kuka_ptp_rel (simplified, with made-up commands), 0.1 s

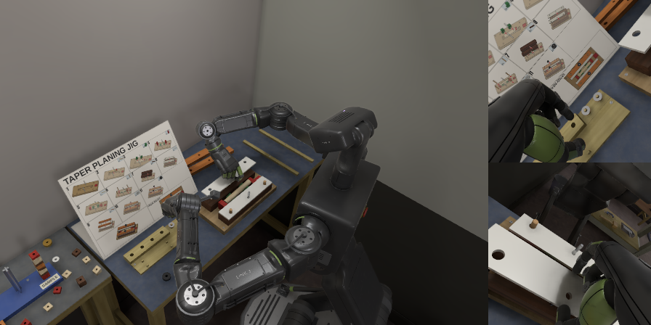R joints 89 18 -94 68 123 -107 -114, 444 -97 106, -3 -7 -100, -98 20 2, 30, tips 16 17 108, 17 78 108, 6 45 63, -10 42 56, -22 41 51. L joints 86 63 -84 119 72 -60 30, 470 199 138, 0 0 -100, -87 50 -1, 17, tips 15 -25 124, 15 -68 125, 6 -44 75, -10 -40 66, -22 -39 60. Torso joints 427. Base. Camera -57 859 1204, 31 -66 -68, -87 -48 7

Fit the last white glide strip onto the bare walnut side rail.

R: PTP_REL {A1 -0.23, A2 0.53, A3 0.16, A4 0.62, A5 -0.17, A6 0.86, A7 0.17}
R: GRIP(14.6)
